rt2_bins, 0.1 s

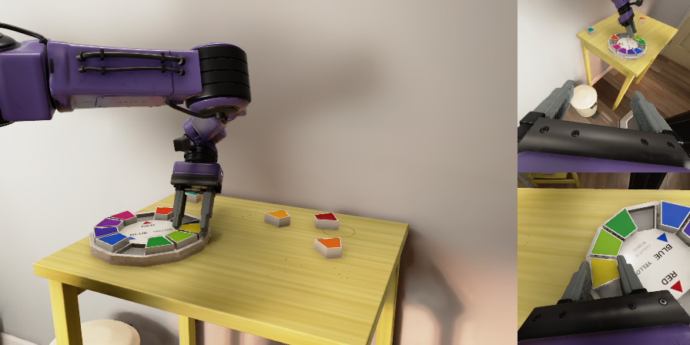R 304 -504 43, -57 22 -79, 35 94 0, 44. L 447 36 250, 4 -83 -56, -100 1 -10, 94. Camera -555 -445 382, 94 -21 -27, -22 -98 0

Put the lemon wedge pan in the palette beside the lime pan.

0 128 128 128 128 128 128 86 128 128 128 128 128 128 0
